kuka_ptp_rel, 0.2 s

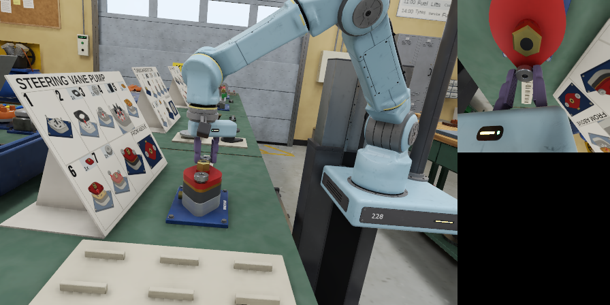R joints 47 44 -39 92 15 66 46, 239 -523 101, 0 0 -100, 33 -94 0, 27. Torso joints 527. Camera 906 -478 312, -96 3 -28, 0 100 9

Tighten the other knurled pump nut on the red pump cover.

PTP_REL {A1 -3.22, A2 2.33, A3 -6.97, A4 0.50, A5 4.94, A6 2.91, A7 18.60}
GRIP(0.0)
